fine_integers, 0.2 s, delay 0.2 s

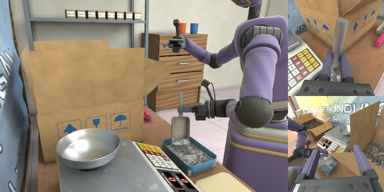R 414 -68 402, 0 100 -7, 100 0 1, 68. L 323 142 184, 98 2 -17, -2 -98 -22, 15. Camera 207 897 490, 32 -89 -32, -94 -34 2
41449,-6760,40200,-12527,-12684,-11834,6800,32348,14180,18419,-22834,2300,-19116,1526

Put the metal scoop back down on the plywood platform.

41453,-6779,40195,-12517,-12679,-11845,6800,31127,15403,18483,-22288,-1860,-20809,6
